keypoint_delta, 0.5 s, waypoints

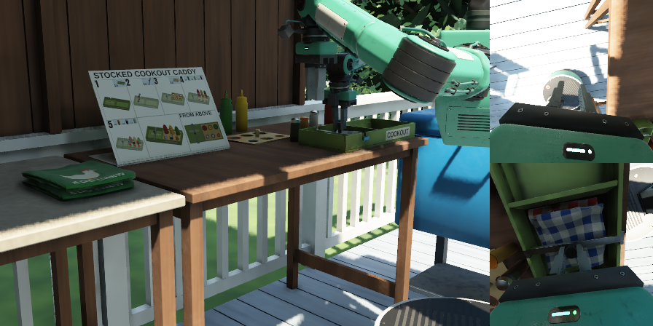R 325 272 1856, 6 100 7, 70 1 -72, 21. L 163 115 1279, 1 100 0, -41 0 91, 30. Base. Camera 1142, 0 21 98, 100 0 0

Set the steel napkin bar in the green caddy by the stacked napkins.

R500500500492499508509499491 L500500499500500501500501501 B500500500
